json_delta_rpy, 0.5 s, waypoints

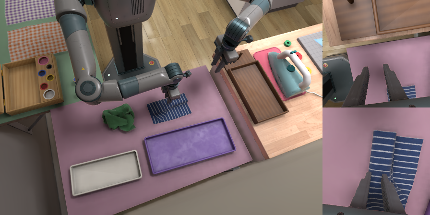R 526 72 49, 1 1 -100, 100 -2 1, 24. L 489 335 174, 0 0 -100, 100 -2 0, 34. Base. Camera 896 -167 1019, -32 18 -93, 35 94 6

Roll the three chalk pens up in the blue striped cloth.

{"right": {"position": {"x": -16.4, "y": 0.2, "z": -0.5}, "rotation": {"roll": -0.1, "pitch": 0.4, "yaw": -0.1}}, "left": {"position": {"x": 0.2, "y": 0.1, "z": -0.4}}, "base": {"forward": 0.1, "left": 0.0, "turn_left": 0.0}}
